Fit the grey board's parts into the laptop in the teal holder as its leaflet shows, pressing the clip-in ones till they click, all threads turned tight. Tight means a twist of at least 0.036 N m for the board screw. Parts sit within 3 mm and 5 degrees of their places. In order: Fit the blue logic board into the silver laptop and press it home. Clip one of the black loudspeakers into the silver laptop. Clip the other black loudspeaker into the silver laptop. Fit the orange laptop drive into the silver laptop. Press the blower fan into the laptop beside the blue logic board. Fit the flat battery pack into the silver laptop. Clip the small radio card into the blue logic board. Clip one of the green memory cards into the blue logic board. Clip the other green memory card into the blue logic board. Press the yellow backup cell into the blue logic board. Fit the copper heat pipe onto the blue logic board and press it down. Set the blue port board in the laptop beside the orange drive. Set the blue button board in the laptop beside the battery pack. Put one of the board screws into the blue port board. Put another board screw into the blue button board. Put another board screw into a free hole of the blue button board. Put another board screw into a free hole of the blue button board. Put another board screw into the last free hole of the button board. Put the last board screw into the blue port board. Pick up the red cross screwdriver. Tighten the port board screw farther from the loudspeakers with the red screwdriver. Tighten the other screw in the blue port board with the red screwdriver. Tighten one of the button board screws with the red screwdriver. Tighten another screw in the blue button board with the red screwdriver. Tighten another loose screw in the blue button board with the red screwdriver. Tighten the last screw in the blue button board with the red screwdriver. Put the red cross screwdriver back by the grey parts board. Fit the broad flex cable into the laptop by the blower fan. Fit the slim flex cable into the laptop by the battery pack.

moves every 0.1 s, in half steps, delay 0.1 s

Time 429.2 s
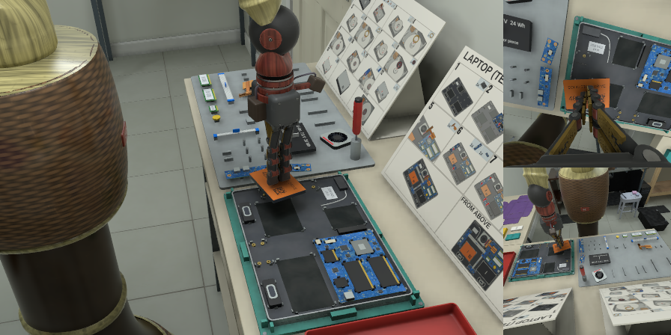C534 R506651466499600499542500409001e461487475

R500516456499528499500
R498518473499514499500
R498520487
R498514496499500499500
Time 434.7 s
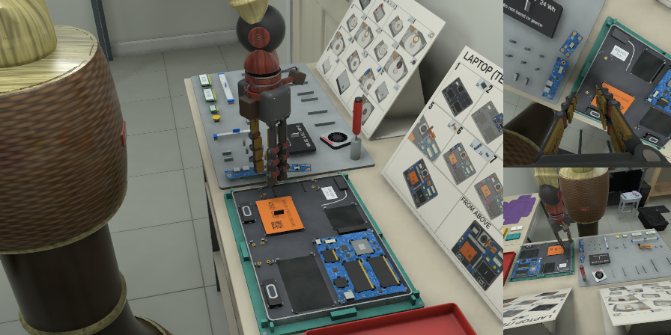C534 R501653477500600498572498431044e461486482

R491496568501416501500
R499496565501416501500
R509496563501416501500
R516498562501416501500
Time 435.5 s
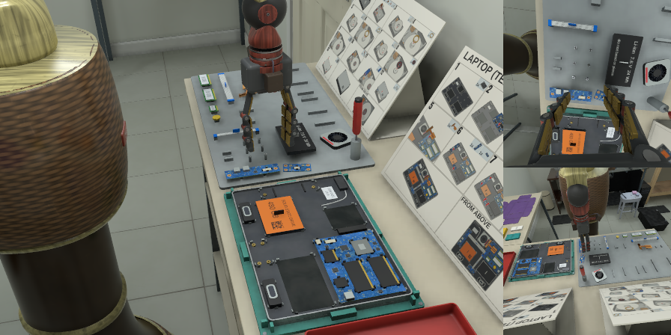C534 R503653503500600499590501543072e462486499

R546498538501416501500
R552496535501418501500
R557496532501418501500
R559496531501418499500
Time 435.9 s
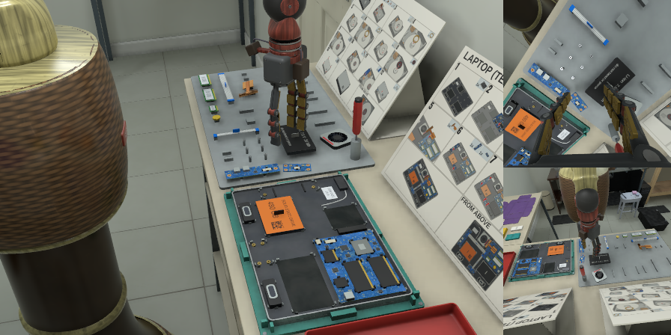C534 R513653512500600499550501587072e466490504

R565498531501418499500
R567498531501420499500
R566498529500426500500
R562500528500436500500
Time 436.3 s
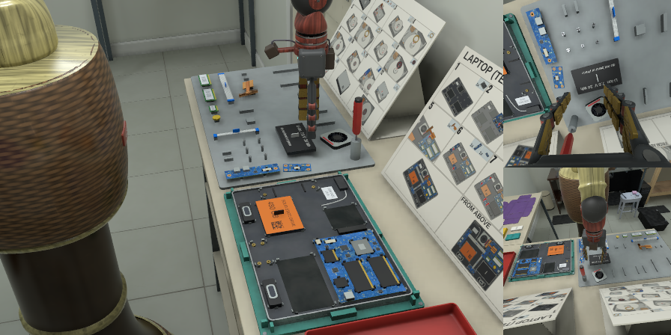C534 R527653519500600499493501600072e471495508

R553502525501450499500
R544502520501462499500
R533504515501474499500
R523506511501484499500
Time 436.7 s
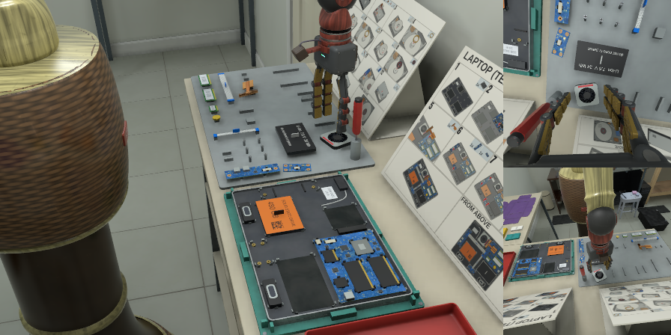C534 R539654525499600499456501590072e476501510

R510508504
R504506501501498499500
R499504499
hold
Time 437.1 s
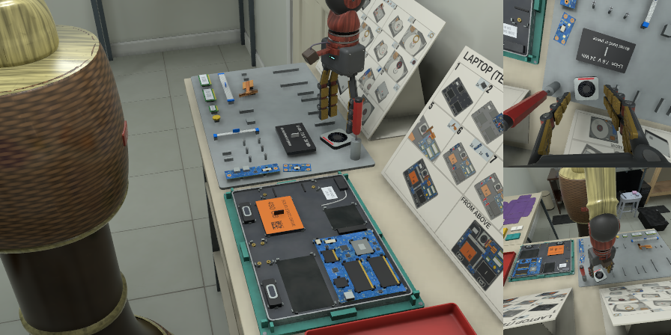C534 R542656526499600499449500586072e478504511

hold
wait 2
R498498496
hold
hold
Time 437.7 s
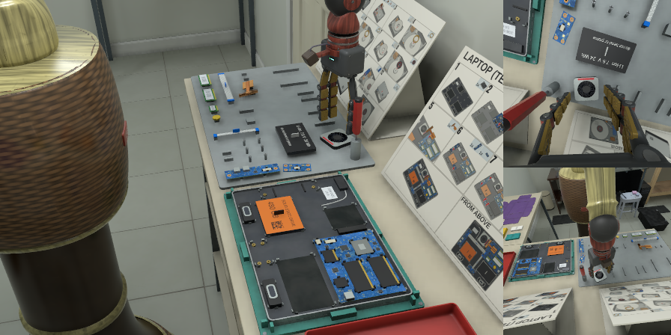C534 R542657526500600500450500586072e478504511

R498496496
hold
hold
hold
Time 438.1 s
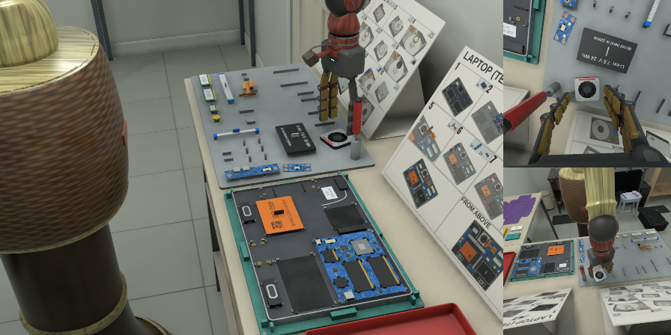C534 R542657526500600500450500586072e478504511

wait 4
R497504497
R496514499
R494524497499500499500
R496528496
R497526497
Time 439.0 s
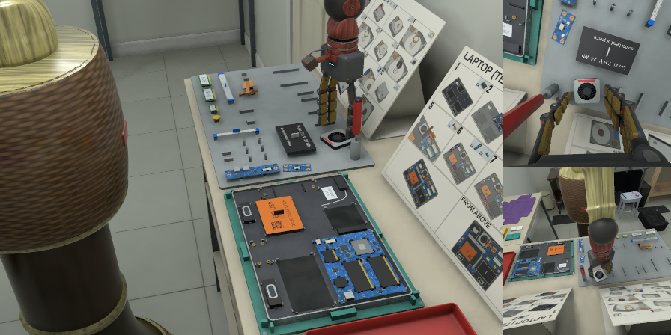C534 R542660526500600499450501586072e479507511

R497518497500500500500
R499506499
R497500497
R497498497
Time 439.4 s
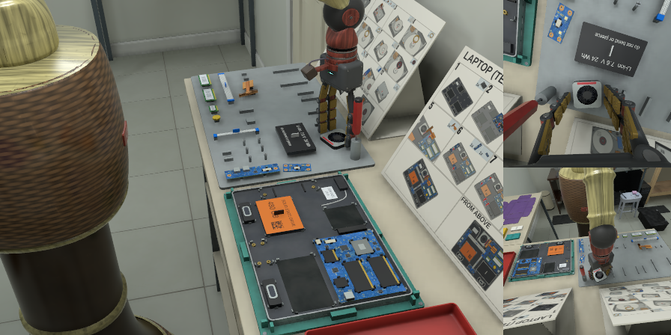C534 R542665526500600499450501586072e480510512

R497498497500500500482
hold
hold
hold
hold
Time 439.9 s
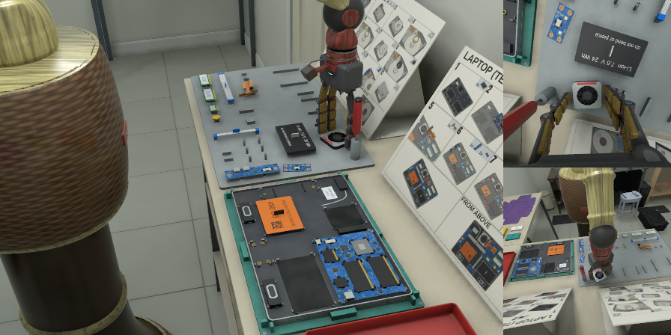C534 R542665526500600499450501586072e480510512

hold
hold
hold
hold
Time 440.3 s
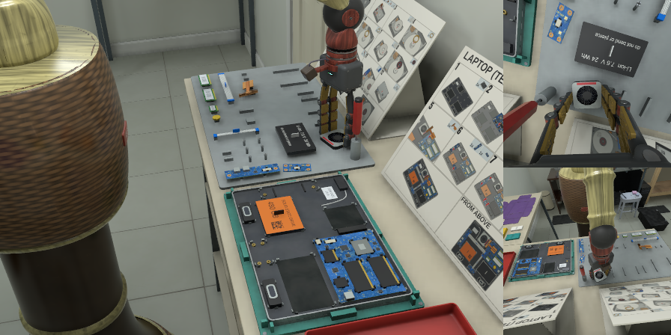C534 R542665526500600499450501586061e480510512

R497496497500500500504
hold
hold
hold
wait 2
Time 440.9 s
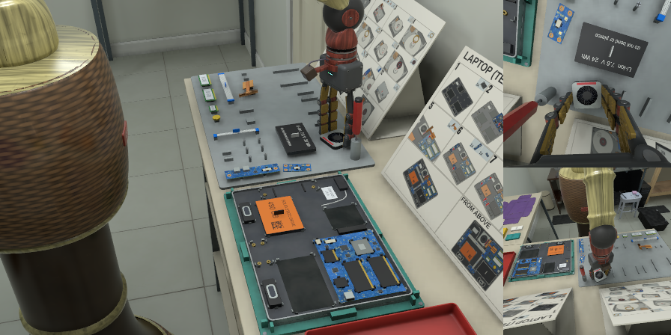C534 R542665526500600498450501586061e480510512

hold
R499482499
R496466496
R480448486501496499500
R457444473500490500500
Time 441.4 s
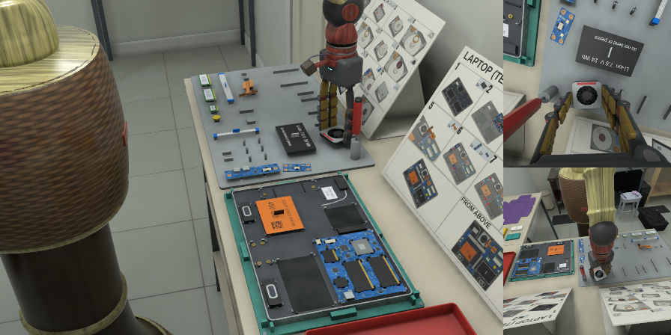C534 R541661525500600499449501586061e479508512

R427452453500480500500
R406468436499468501500
R395486428500458503500
R399494424500452503500
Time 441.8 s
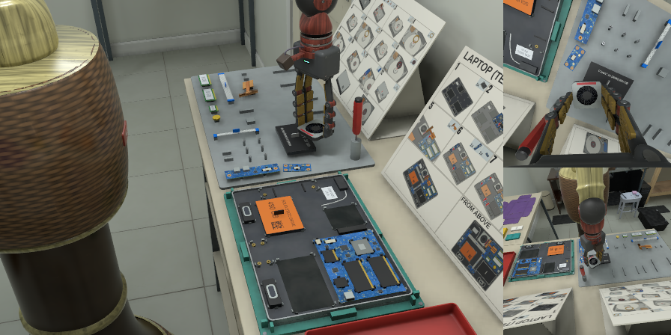C534 R525653515501600499435501576061e471495506

R414498413500448503500
R436496401499446501500
R473496392499444501500
R507498385499444501500
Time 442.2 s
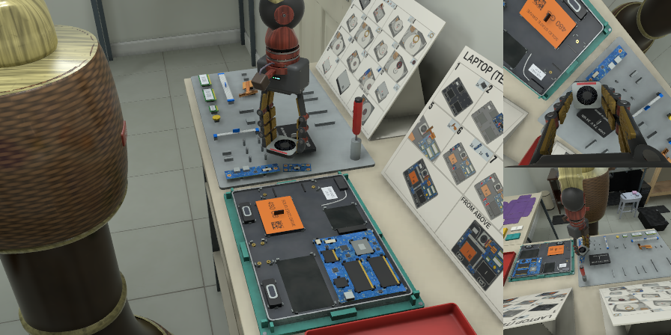C534 R510652497500600500411500546061e465488496

R541498387499444501500
R562498394499446501500
R575498403499450499500
R575500409499454499500
